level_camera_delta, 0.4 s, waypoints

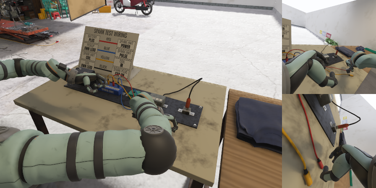R 132 544 492, 32 87 -39, 78 0 63, 16, tips 14 19 90, 14 59 91, 5 36 62. L -155 391 589, 67 48 -57, -65 1 -76, 16, tips 14 -19 91, 14 -60 92, 5 -37 62. Base. Camera 572, 1 57 82, 100 -1 0

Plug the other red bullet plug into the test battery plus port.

R501529495500500500501t500500500i500500500m500500500 L500500500500500500501t500500500i500500500m500501500 B500500500
